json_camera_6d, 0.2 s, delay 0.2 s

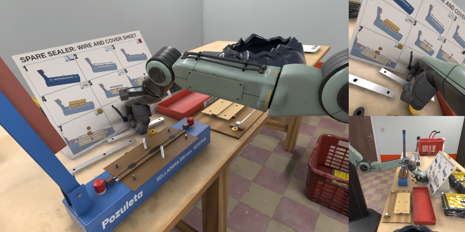R -116 46 662, -6 89 45, -54 -41 74, 2, tips 23 42 129, 24 72 130, 8 54 75, -13 52 67. Base. Camera 352, -9 -87 -48
{"arm": {"position": [-0.116, 0.046, 0.662], "rotation": [-0.842, 0.201, -0.501, -0.537, -0.411, 0.737], "gripper": 0.002, "thumb": [0.023, 0.042, 0.129], "index": [0.024, 0.072, 0.130], "middle": [0.008, 0.054, 0.075], "ring": [-0.013, 0.052, 0.067]}, "base": [0.000, 0.000, 0.000]}

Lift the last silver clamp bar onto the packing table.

{"arm": {"position": [-0.116, 0.049, 0.663], "rotation": [-0.841, 0.200, -0.502, -0.537, -0.414, 0.735], "gripper": 0.000, "thumb": [0.024, 0.051, 0.124], "index": [0.025, 0.063, 0.126], "middle": [0.008, 0.054, 0.076], "ring": [-0.013, 0.052, 0.067]}, "base": [0.000, 0.000, 0.000]}
